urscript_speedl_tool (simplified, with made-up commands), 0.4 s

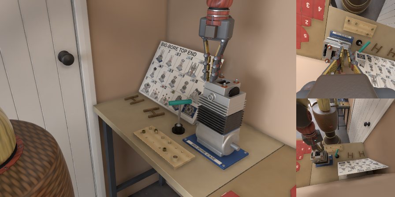R 204 281 755, 0 100 0, -81 0 59, 11. Base. Camera 562, 0 44 90, 100 0 0

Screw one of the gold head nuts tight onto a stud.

speedl(in_tool([0.001, 0.000, -0.001, -0.01, -0.01, 0.07]), a=5)
rq_move(205)
set_base([0.000, 0.000, 0.000])
